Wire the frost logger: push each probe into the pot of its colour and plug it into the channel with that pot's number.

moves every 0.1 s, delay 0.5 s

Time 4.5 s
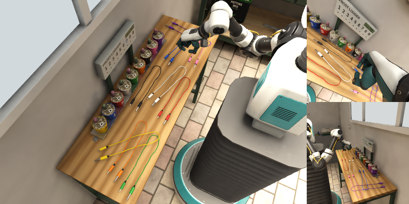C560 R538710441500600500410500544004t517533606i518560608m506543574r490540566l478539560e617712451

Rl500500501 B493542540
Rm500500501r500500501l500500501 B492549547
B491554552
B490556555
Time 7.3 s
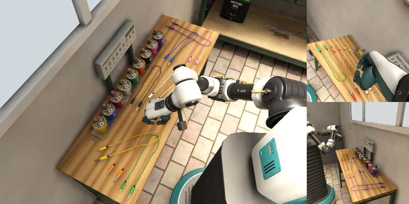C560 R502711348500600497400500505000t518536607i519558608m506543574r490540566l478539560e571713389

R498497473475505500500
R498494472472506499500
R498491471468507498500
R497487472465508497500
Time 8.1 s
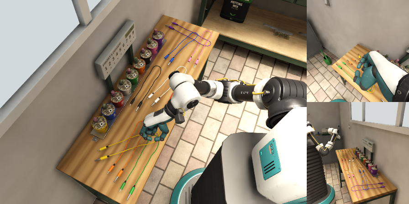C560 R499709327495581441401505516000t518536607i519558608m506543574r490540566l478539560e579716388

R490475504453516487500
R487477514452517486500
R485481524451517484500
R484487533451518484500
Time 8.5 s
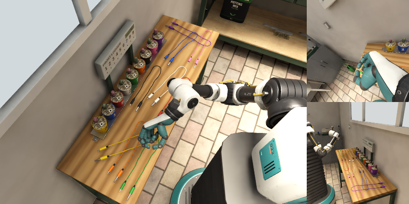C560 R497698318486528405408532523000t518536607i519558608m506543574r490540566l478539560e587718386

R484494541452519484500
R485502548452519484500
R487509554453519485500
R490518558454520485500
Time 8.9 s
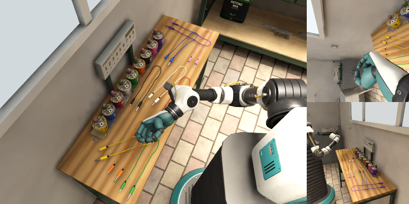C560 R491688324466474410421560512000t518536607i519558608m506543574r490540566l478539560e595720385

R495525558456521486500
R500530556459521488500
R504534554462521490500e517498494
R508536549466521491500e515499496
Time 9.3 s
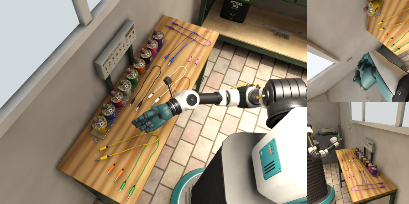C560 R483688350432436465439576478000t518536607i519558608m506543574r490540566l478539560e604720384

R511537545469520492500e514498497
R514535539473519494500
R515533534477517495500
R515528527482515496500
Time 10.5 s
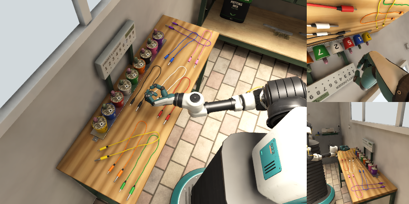C560 R494726401434481573429548448000t518536607i519558608m506543574r490540566l478539560e620718381

hold
hold
R498498498
hold
R498498499
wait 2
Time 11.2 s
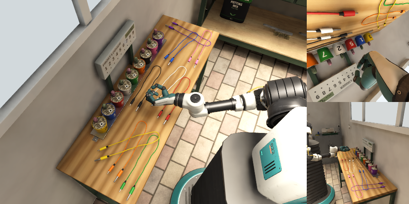C560 R495727402435482574428547448000t518536607i519558608m506543574r490540566l478539560e620718381

R498500500497503501500
R497503503493505503500
R496505505489508506500
R496507508486510508500
R495508510483512509500
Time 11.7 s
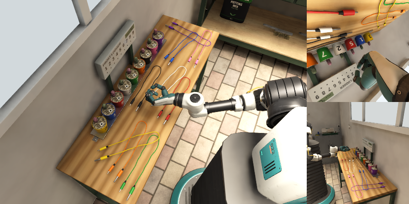C560 R494727402435482574428547448000t518536607i519558608m506543574r490540566l478539560e620718381

R495509512481514510500
R494510512480514510500
R494510512480514510500
R495509512480514510500
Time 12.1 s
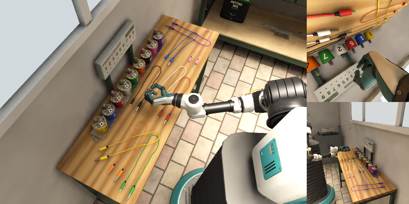C560 R494729405444489582420534451000t518536607i519558608m506543574r490540566l478539560e617721378

R495509512480515510500
R495509513480515510500
R495509513480514511500
R495509514480514510500
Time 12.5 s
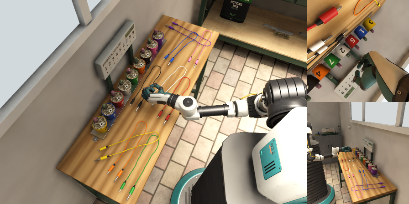C560 R492734410460505592409511460000t518536607i519558608m506543574r490540566l478539560e610724373

R495509514480514510500
R496508512482513509500
R497507511485512508500
R498505508488509506500
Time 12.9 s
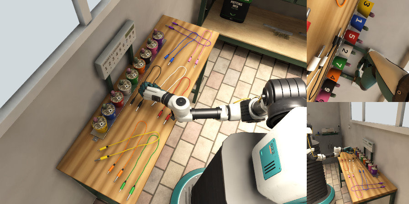C560 R491739416478528593403488481000t518536607i519558608m506543574r490540566l478539560e603727370

R498503506491506505500
R499501503495503503500
hold
hold
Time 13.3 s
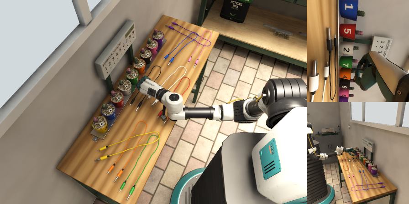C560 R490744422490551585404472505000t518536607i519558608m506543574r490540566l478539560e596727370

hold
hold
hold
R501498499
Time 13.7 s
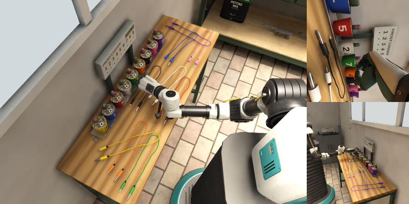C560 R489747424493560580407468516000t518536607i519558608m506543574r490540566l478539560e594727371

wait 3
B501502499
B503508497
B504511496
B502508498
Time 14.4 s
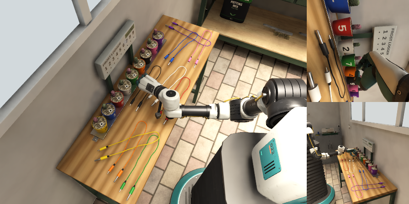C560 R489746424493560580407468516000t518536607i519558608m506543574r490540566l478539560e594727371

hold
hold
R502500504
hold
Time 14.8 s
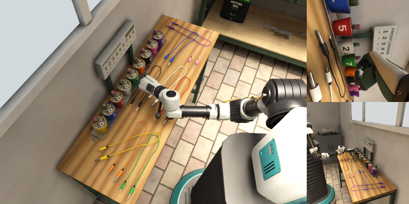C560 R489746423493560580407468517000t518536607i519558608m506543574r490540566l478539560e594727368

hold
hold
hold
hold
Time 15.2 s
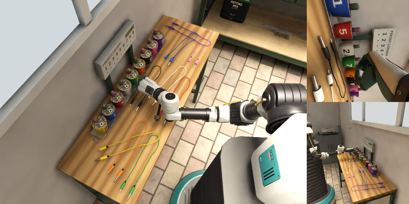C560 R489747422493560580407468517000t518536607i519558608m506543574r490540566l478539560e593726368

hold
R498499498498503503500
R496500497495507506500
R494501495493511509500
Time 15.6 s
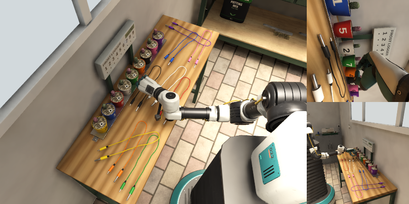C560 R489746422493560580407468517000t518536607i519558608m506543574r490540566l478539560e594727368

R492502494491515511500
R491502493489518513500
R490503493487519514500
R491504493487519515500
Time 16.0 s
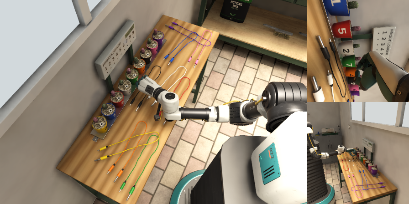C560 R488747421495562578409464522000t518536607i519558608m506543574r490540566l478539560e592727367

R491503493488520515500
R491503493488520515500
R491503493487520515500
R491503494487520515500
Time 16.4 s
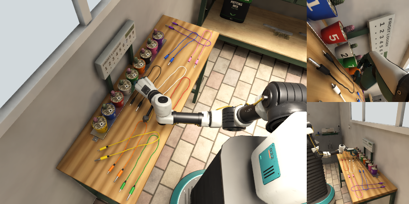C560 R485749419500573568425455549000t518536607i519558608m506543574r490540566l478539560e582728360

R491503494487520515500
R492503493487519515500
R492503493488519515500
R492503493487520515500
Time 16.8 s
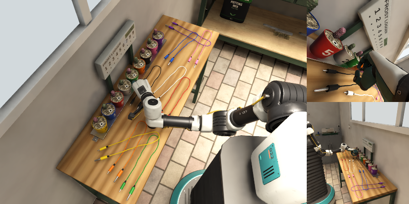C560 R481752416500585553454453575000t518536607i519558608m506543574r490540566l478539560e571727355

R493504493487520515500
R493504493487520515500
R493504493487520515500
R494502494488518514500
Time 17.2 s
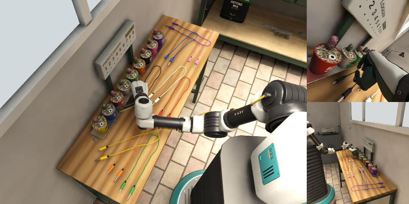C560 R477754413493593537488462592000t518536607i519558608m506543574r490540566l478539560e562724353

R495502495490516512500
R496502496492513510500
R497501496494509507500
R499500497497505504500
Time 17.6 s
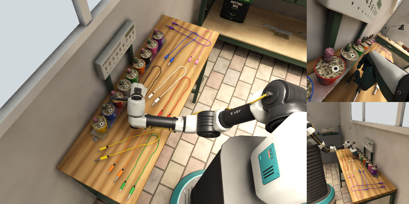C560 R473757409480596522523482596000t518536607i519558608m506543574r490540566l478539560e554720352

hold
hold
hold
hold
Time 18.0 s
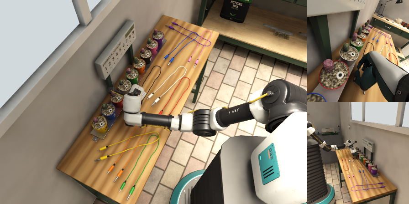C560 R471758407470594515542499591000t518536607i519558608m506543574r490540566l478539560e551718353

hold
R502498499
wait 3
R500505500
R499512500
R497515501
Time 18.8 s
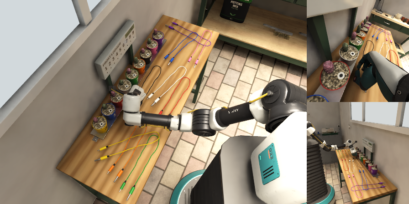C560 R471758407469594515544500590000t518536607i519558608m506543574r490540566l478539560e551718353

R496514501
R496512501
R498511500
R501506499500500500500
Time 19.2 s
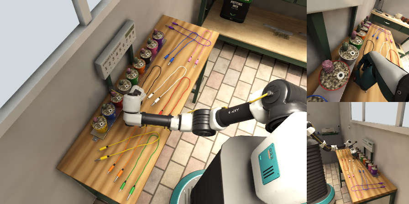C560 R470761407469594515544500590000t518536607i519558608m506543574r490540566l478539560e551718353

R504500498
R506499497
R508499496
R513499493
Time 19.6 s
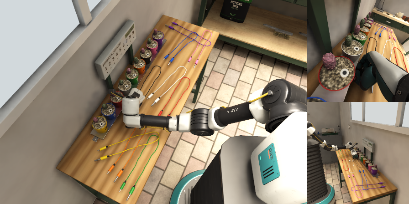C560 R468767408469594515544500590000t518536607i519558608m506543574r490540566l478539560e549716353

R518499490
R520499489t499499500
R519499490
R513499493
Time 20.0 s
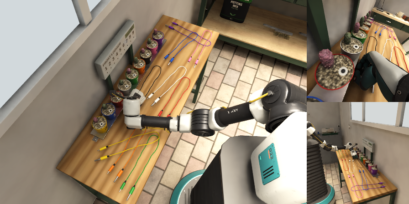C560 R470768407469594515544500590000t518536606i519558608m506543574r490540566l478539560e551718352

hold
hold
hold
Ri499501500
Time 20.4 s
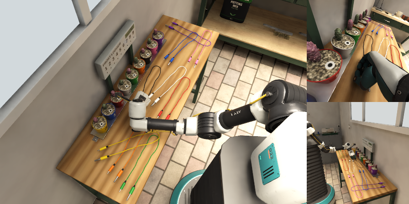C560 R479768403469594515544500590000t517536606i519558608m506543574r490540566l478539560e559723351

hold
hold
R499489500t501495501i499506500
R498480501500499500500t500491501i498509500
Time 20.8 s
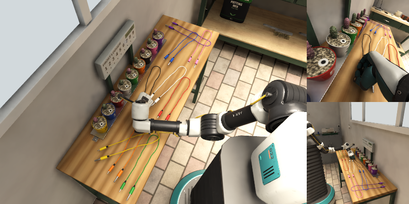C560 R479768403469594515544500590000t517536606i519558608m506543574r490540566l478539560e560723350

R498478502500494501500t500493500i499506500
R501484502500487501500t500497500
R504491503499481501500
R506494504499476502500t500501500
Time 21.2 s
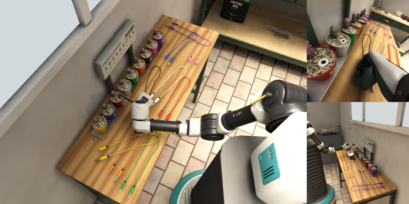C560 R479766403469594515543500590004t518533607i518561608m506543574r490540566l478539560e560723350

R506497503500473502500
R506497503500473502500
R505497503499473502500
R505497504499472503500
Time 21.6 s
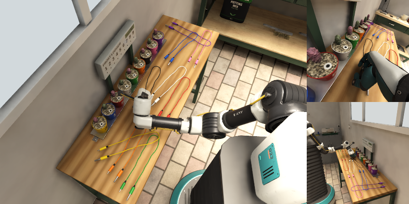C560 R478761404467594509528501596011t517528607i517566608m506543574r490540566l478539560e565725354

R505497504499472503500
R505497503499472502500
R505497503499473502500
R505497503499473502500
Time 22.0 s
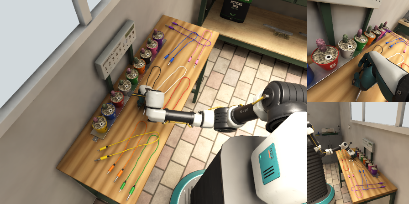C560 R481760406464593492484502599011t517529607i517566608m506543574r490540566l478539560e579726363

R504497504499472502500
R503497503499473502500
R503497503499475502500
R503498503499478502500
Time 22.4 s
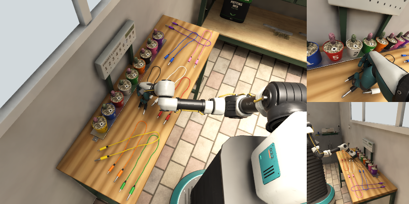C560 R483759407466592478450502587011t517529607i517566608m506543574r490540566l478539560e590722378

R503497502500482502500
R502498501500487501500
R501498500500493501500
R500498499
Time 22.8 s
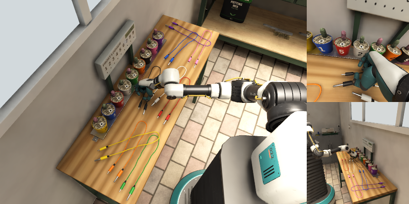C560 R485759408475590465421502561011t517529607i517566608m506543574r490540566l478539560e595713392

hold
hold
hold
hold
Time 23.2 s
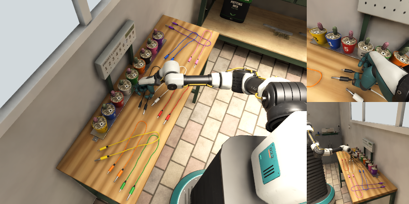C560 R485758409480590461410500544011t517529607i517566608m506543574r490540566l478539560e595708397

R500499499
R499500499
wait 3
R499500495500496499500
R497501492500493499500
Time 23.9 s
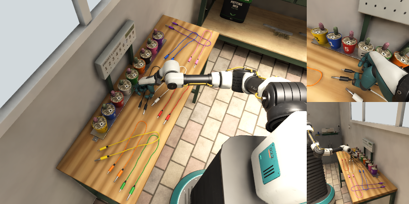C560 R485759409480590461410500544011t517529607i517566608m506543574r490540566l478539560e595708397

R494503490500491500500
R494505489500490500500
R495507489500492500500
R496509491500495500500
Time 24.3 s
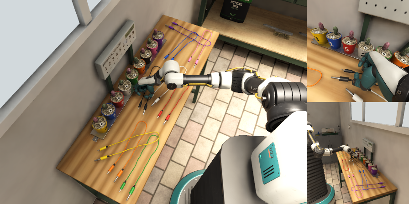C560 R485759408482590460409500542011t517529607i517566608m506543574r490540566l478539560e594708397

R498510494500497500500
R499511496
R500510498
R501510498
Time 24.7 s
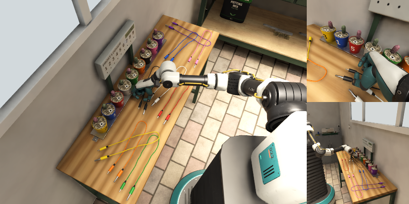C560 R483762404487590458405500530011t517529607i517566608m506543574r490540566l478539560e590710394

Rt500499501
hold
Rt499498501
hold
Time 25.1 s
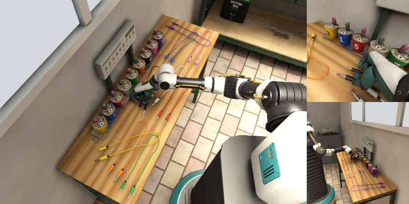C560 R482766403489590458404500527010t518530606i517566608m506543574r490540566l478539560e587712392

Rt500504501i501495500
hold
Rt500504500i501495500
R501502498i500495500
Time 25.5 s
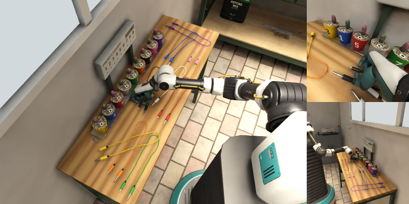C560 R482767403489590458404501527010t518530606i517566608m506543574r490540566l478539560e587713391

Rt499501500i500495500
Rt499501500i500495500
Rt500501499i501496498
Rt501511494i502488493m500500498r500500498l501500498
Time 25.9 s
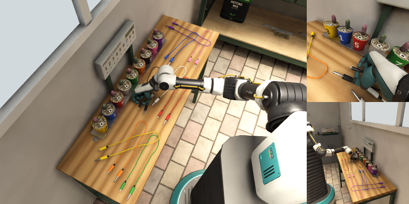C560 R482768403489590458404501527004t518533607i518561608m506543574r490540566l478539560e587713391

R501501498t502518490i504482488m500500497r500500497
Rt502520488i504481487m500500497l501500497
Rm500500497r500500497
Rt502521488i504481487m500500497r500500497l501500497
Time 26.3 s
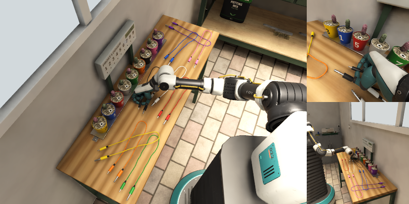C560 R482768403489590458404501527001t518534606i518557608m506543574r490540566l478539560e587713391

Rm500500497r500500497
Ri504480486m500500497r500500497l500500498
Rm500500497r500500497l500500498
R500499499
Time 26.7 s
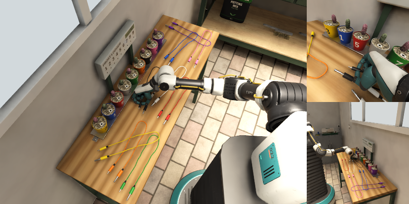C560 R482768402488590458404501527000t518535606i519556608m506543570r490540563l479539557e587713391

R501492499t503521487m500500497r500501498l500501498
R501483499500501500500
R501476501500502500500
R503474504500505499500m500502499r499501499l500501499
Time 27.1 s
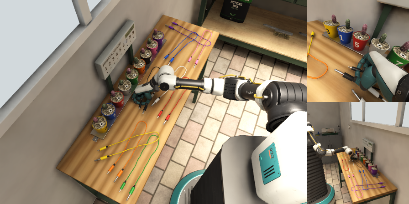C560 R482768402488590458404500527000t518535606i519556608m506543566r490540559l479539554e587713391

R507475511500511497500
R510475517500517495500
R513475523500522494500r500502499l500501499
R513474526501525495500
